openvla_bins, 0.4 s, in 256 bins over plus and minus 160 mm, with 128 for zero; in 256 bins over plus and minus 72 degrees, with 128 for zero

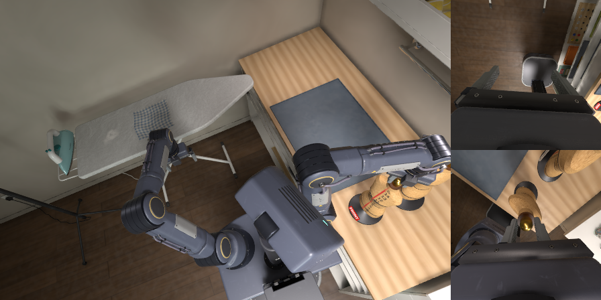R 573 105 845, 19 45 87, 89 29 -34, 34. L -188 59 1107, 19 45 87, 93 -37 -1, 110. Base. Camera 1260, -19 -45 -87

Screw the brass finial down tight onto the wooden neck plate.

128 128 128 111 88 50 80 128 128 128 128 128 128 255 128 128 128
